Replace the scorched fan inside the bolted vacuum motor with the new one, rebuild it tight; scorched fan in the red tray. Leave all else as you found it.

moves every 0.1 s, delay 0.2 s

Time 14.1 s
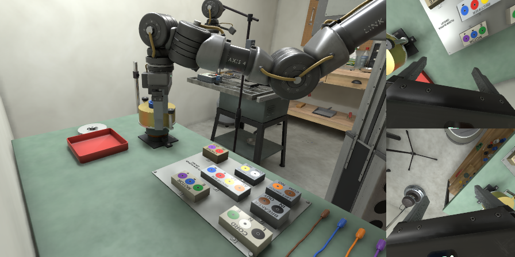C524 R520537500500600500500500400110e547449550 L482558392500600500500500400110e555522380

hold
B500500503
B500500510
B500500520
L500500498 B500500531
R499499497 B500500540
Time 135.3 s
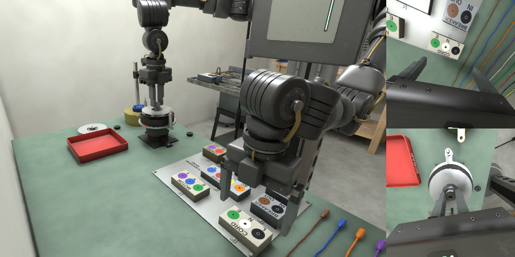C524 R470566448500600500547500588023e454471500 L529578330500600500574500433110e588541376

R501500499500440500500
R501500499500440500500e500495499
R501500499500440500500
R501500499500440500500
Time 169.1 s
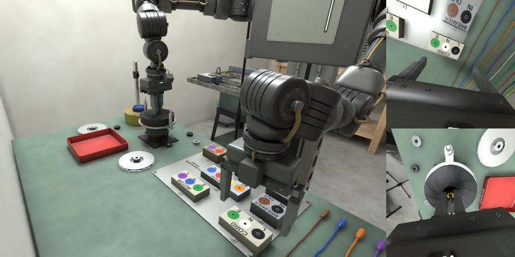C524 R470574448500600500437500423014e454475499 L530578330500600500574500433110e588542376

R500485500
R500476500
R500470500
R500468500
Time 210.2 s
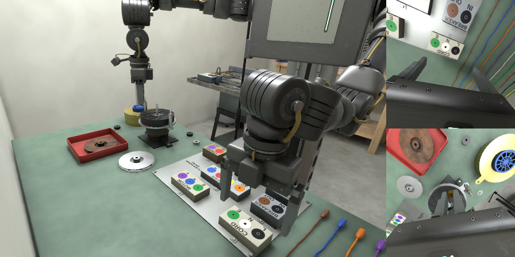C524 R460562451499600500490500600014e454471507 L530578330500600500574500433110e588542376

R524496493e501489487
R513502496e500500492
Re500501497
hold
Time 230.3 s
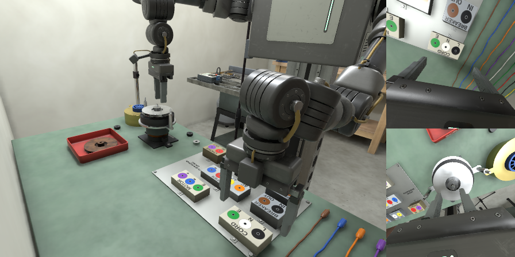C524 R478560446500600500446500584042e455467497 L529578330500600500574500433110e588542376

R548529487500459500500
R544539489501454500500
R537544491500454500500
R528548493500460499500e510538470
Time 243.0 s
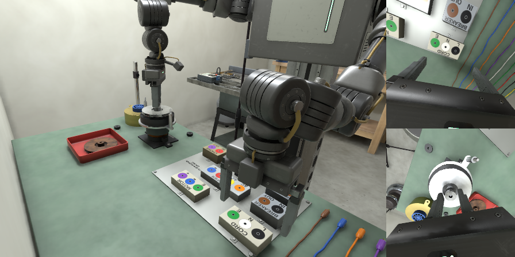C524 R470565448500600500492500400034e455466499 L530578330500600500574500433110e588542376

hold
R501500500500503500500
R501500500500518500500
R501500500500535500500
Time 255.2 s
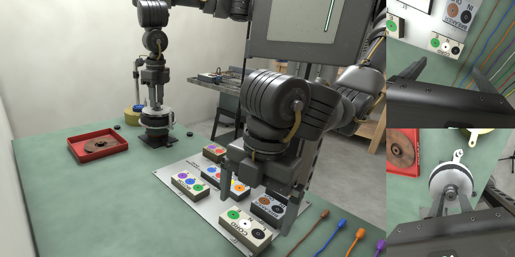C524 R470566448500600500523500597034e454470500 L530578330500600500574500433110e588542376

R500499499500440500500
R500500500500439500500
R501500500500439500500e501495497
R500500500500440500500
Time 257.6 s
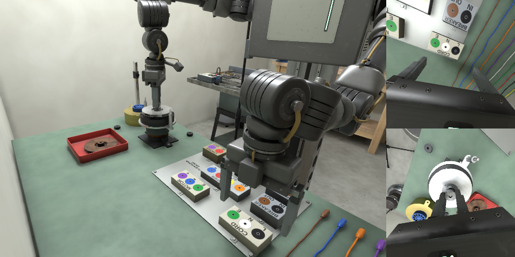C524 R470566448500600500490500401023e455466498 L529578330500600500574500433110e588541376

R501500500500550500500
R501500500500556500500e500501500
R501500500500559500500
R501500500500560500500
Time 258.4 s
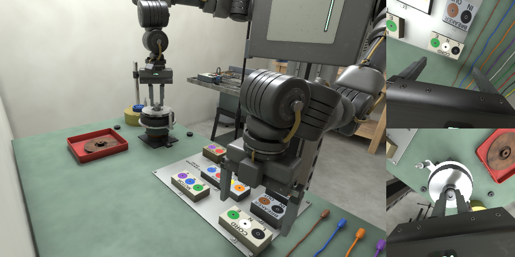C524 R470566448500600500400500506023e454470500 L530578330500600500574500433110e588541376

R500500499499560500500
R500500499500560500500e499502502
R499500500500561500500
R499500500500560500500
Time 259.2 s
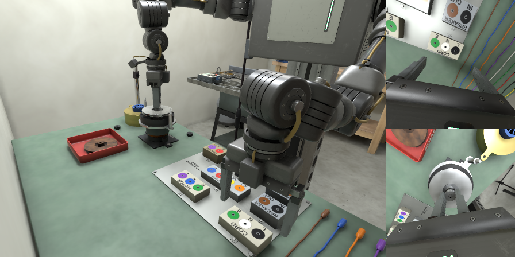C524 R470566448500600500525500597023e454473500 L530578330500600500574500433110e588541376

R499500500500560500500e500501501
R499500500500561500500
R499500501500561500500e501494498
R500500501500561500500
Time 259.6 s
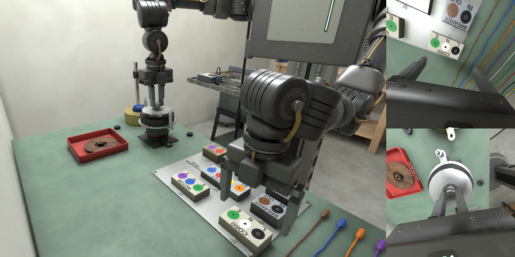C524 R470566448500600500590500543023e454474501 L530578330500600500574500433110e588541376

R500500501500560500500e500498501
R500500501500559500500
R500500501500553500500
R500500501500545500500
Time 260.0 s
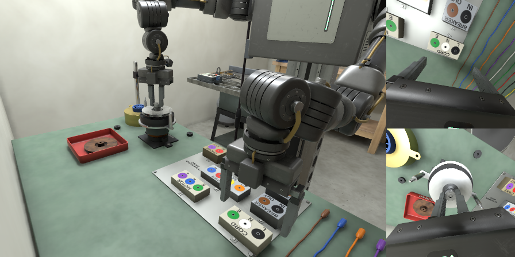C524 R470566448500600500591500458023e454473501 L530578330500600500574500433110e588541376

R500500501500527500500
R500500501500511500500
hold
hold
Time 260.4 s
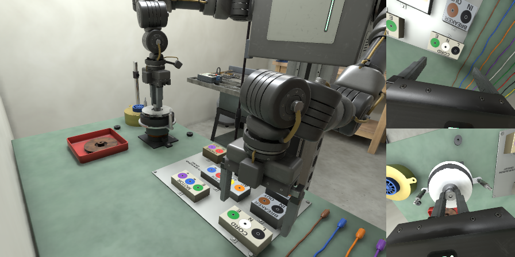C524 R470566448500600500564500423023e454475502 L530578330500600500574500433110e588541376

R501500501500499500511
hold
hold
hold
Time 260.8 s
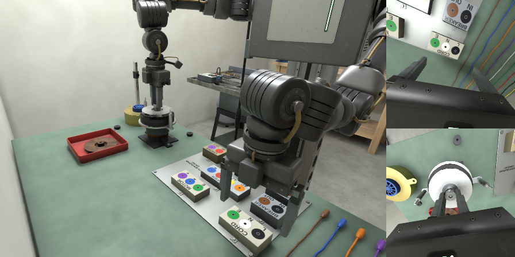C524 R470566448500600500564500423034e454475502 L529578330500600500574500433110e588541376

R500499499500497500500
R500499499500483500500e500496499
R500500499500467500500
R500500500500454500500
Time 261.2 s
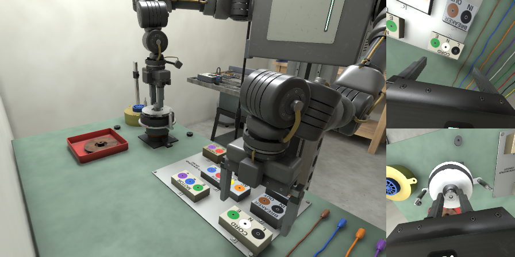C524 R470566448500600500572500430034e454474501 L530578330500600500574500433110e588542376

R500500500500448500500e500496499
R500500500500445501500
R501499500500444501500
R501500500500444500500e500495499
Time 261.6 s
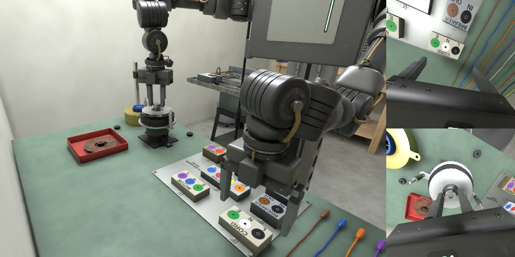C524 R470566448500600500600500496034e454473501 L529578330500600500574500433110e588542376

R500500500500445500500
R500500500500444500500
R500500501500444500500e501496498
R500499500500444500500
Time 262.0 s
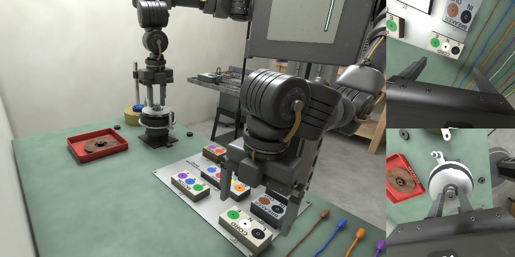C524 R470566448500600500571500570034e454471500 L530578330500600500574500433110e588541376

R500499500500444500500
R500500499500444500500e500495498
R500500500500443501500
R500500500500444501500
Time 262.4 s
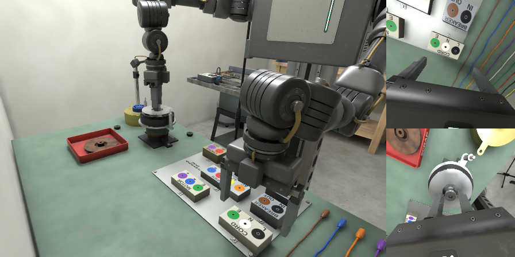C524 R470566448501600500497500600034e454469500 L529578330500600500574500433110e588541376

R501500500500444500500
R500499500500445500500e501494498
R500500500500444500500
R500500500500444500500
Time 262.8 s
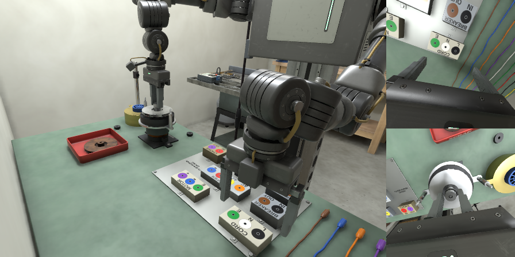C524 R470566448500600500425500566034e455468499 L530578330500600500574500433110e588541376

R500500500500444500500
R500500500500444500500
R500500500500445500500
R500499500500450500500
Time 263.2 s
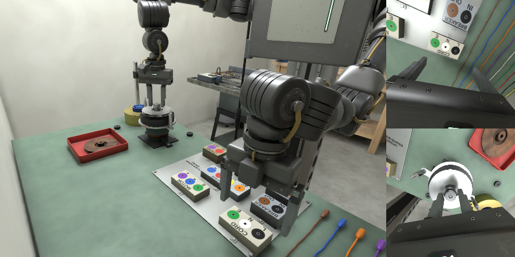C524 R470566448500600500400500490034e455467498 L530578330500600500574500433110e588542376

R500499500500457500500
R501500500500474500500
hold
hold
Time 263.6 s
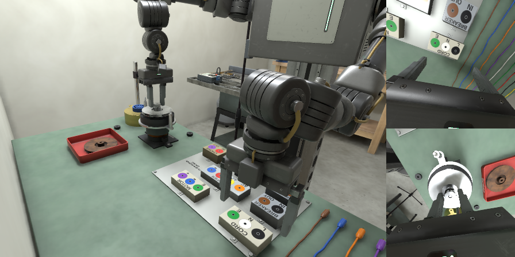C524 R470566448500600500423500436034e455466498 L530578330500600500574500433110e588541376

R500500501500500500500
hold
hold
R500499500500500500466
hold
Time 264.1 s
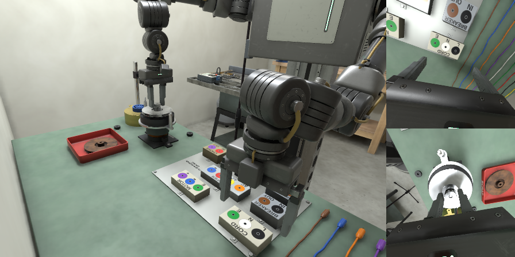C524 R470566448500600500424500435034e455466499 L530578330500600500574500433110e588542376

hold
hold
hold
hold
R500500500500503500500
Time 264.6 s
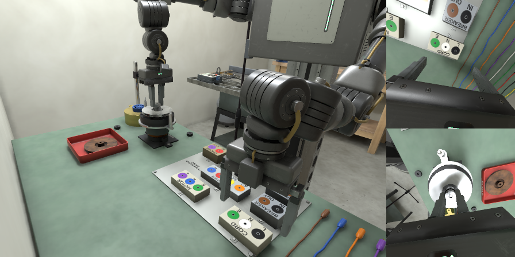C524 R470566448500600500424500435023e455466499 L530578330500600500574500433110e588542376

R500500500500519500500
R500500500500536500500
R500500500500549500500
R500500500500555500500
R500500500500559500500
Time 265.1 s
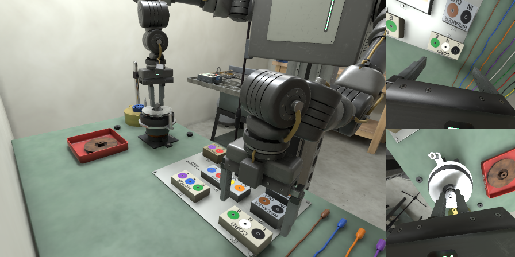C524 R470566448500600500406500466023e455468499 L530578330500600500574500433110e588542376

R500500500500560500500
R500500500500560500500e500504500
R500500500500560500500
R500500500499560500500e500503502
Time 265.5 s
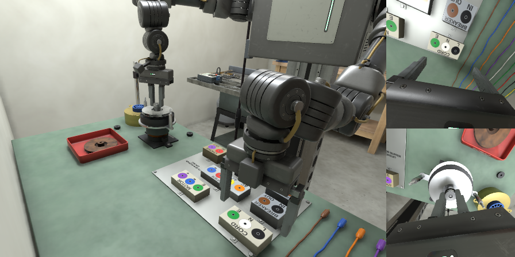C524 R470566448500600500413500549023e454470500 L530578330500600500574500433110e588542376

R500500500499560500500
R500500500500559500500
R500500500500560500500e499503502
R500500500499560500500
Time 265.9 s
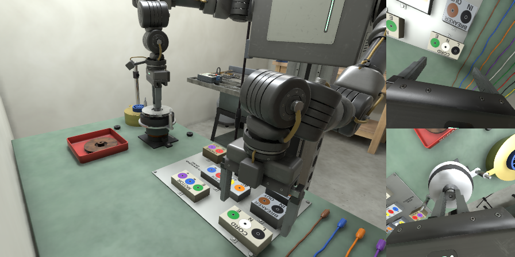C524 R470566448500600500481500598023e454472500 L530578330500600500574500433110e588542376

R500500500499559500500
R500500500499560500500e500502502
R500500500499559500500
R500500500500552500500
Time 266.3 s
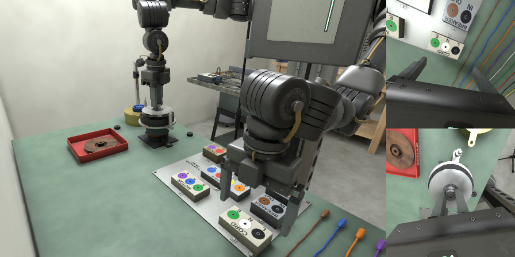C524 R470566448500600500563500578023e454473501 L530578330500600500574500433110e588542376

R500500500500543500500
R500500500500533500500e500497499
R500500500500526500500e500490498
R500500500500519500500
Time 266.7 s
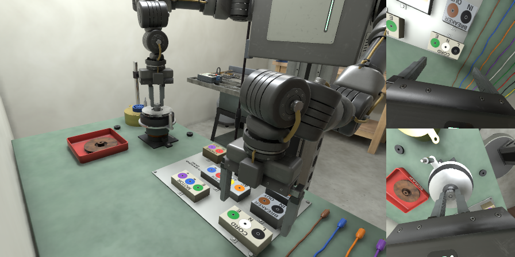C524 R470566448500600500598500521024e454474501 L529578330500600500574500433110e588541376

R500500500500513500500
R500500500500507500500
hold
hold
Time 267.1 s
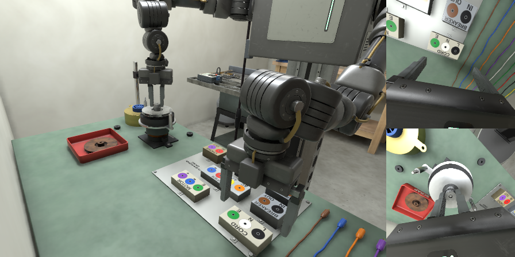C524 R470566448500600500600500497025e454472500 L530578330500600500574500433110e588541376

R500500501500501500540
R500500501500501500540
R500500501500501500540
R500500500500500500540
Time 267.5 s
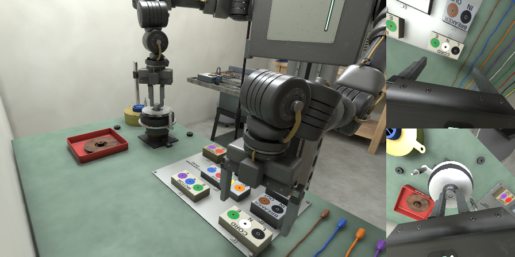C524 R470566448500600500600500496033e454472501 L530578330500600500574500433110e588541376

R500500500500500500528
hold
hold
hold
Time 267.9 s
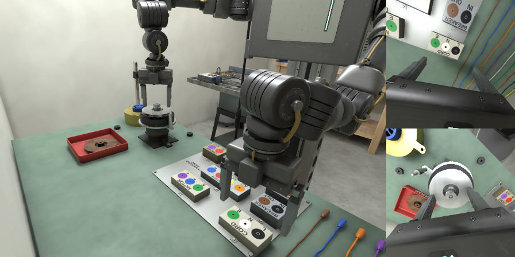C524 R470566448500600500600500496075e454472501 L530578330500600500574500433110e588541376

R500499500
R500494500
R500489501500499500500
R495487510500494500500
R488489521500486500500
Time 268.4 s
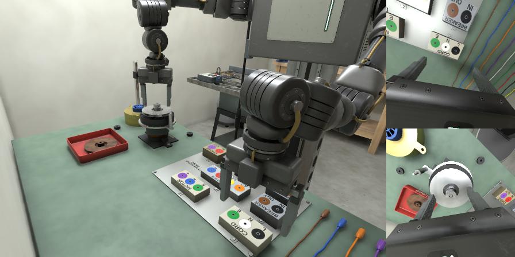C524 R470564448500600500600500496075e454471501 L529578330500600500574500433110e588541376

R480496534500474500500
R475503545500463500500e504500549
R472509550500454500500e507503551
R472513550500449500500e509506550
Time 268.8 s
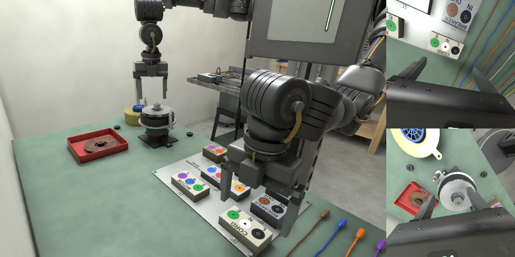C524 R462562461500600500595500531075e455470517 L530578330500600500574500433110e588541376

R472517548500447500500
R473519547500448501500
R475522544500451501500
R478523538500456501500
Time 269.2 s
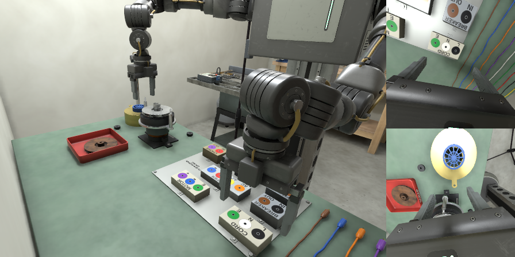C524 R450569482501600499549500587075e459474536 L530578330500600500574500433110e588541376

R486520525500468501500
R493515512500481501500
R498508504501491500500
hold
